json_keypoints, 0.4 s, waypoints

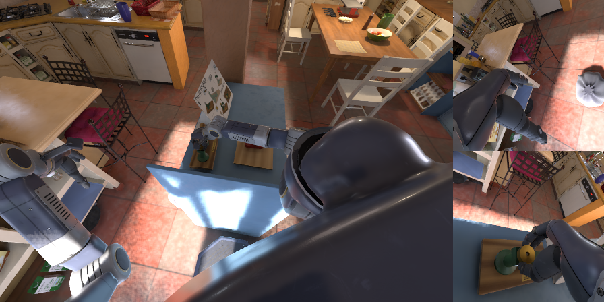R 563 -217 991, 0 0 -100, 95 30 -1, 28, tips 14 26 124, 25 68 125, 6 69 125, -9 41 58, -21 40 52. L 546 189 1209, 0 0 -100, -100 0 0, 96, tips 15 12 123, 21 -106 124, 4 -106 125, -13 -107 122, -28 -104 102. Base. Head -36 56. Camera 93 -43 1662, 46 -33 -83, -58 -81 0
{"right": {"points": [563.8, -216.8, 1110.7, 540.5, -224.4, 990.8, 586.0, -209.9, 990.6], "thumb": [14.3, 26.0, 123.8], "index": [24.7, 68.2, 124.9], "middle": [6.1, 69.2, 125.2], "ring": [-9.5, 40.7, 57.8], "little": [-21.3, 40.3, 52.4]}, "left": {"points": [545.9, 189.2, 1328.8, 487.5, 189.3, 1208.9, 603.5, 189.3, 1208.6], "thumb": [15.0, 12.0, 123.1], "index": [21.1, -105.7, 124.2], "middle": [4.0, -106.2, 125.3], "ring": [-12.6, -106.9, 121.5], "little": [-28.2, -104.4, 102.2]}, "base": [0.0, 0.0, 0.000], "head": [-0.620, 0.971]}

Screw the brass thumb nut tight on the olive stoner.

{"right": {"points": [564.9, -216.9, 1111.5, 550.2, -210.2, 991.5, 579.2, -224.8, 991.5], "thumb": [18.5, 49.9, 115.9], "index": [22.2, 56.6, 121.9], "middle": [5.7, 55.6, 120.2], "ring": [-10.3, 42.6, 56.1], "little": [-21.3, 41.3, 51.4]}, "left": {"points": [545.3, 189.7, 1329.0, 487.1, 189.7, 1209.1, 603.1, 189.7, 1208.9]}, "base": [0.0, -0.1, 0.000], "head": [-0.618, 0.970]}
